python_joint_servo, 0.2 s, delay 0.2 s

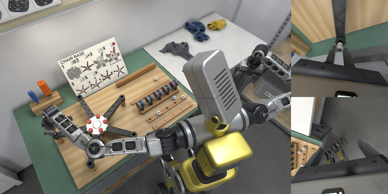R joints 134 89 -109 122 -76 110 -110, 300 -380 257, 0 0 -100, -57 -82 0, 110. L joints 52 77 -35 49 59 -83 -139, 367 753 156, 9 33 -94, -96 27 0, 24. Torso joints 377. Base. Camera -231 401 1124, 55 -18 -81, -31 -95 -1
right.servo_j([2.333, 1.561, -1.903, 2.134, -1.322, 1.927, -1.913])
right.gripper.move(0.110)
left.servo_j([0.913, 1.347, -0.605, 0.851, 1.023, -1.453, -2.431])
left.gripper.move(0.024)
torso.move(0.377)
base.move(0.000, 0.000, 0.000)

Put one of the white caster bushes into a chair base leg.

right.servo_j([2.333, 1.558, -1.903, 2.134, -1.321, 1.926, -1.911])
left.servo_j([0.864, 1.344, -0.608, 0.847, 1.048, -1.411, -2.419])
left.gripper.move(0.019)
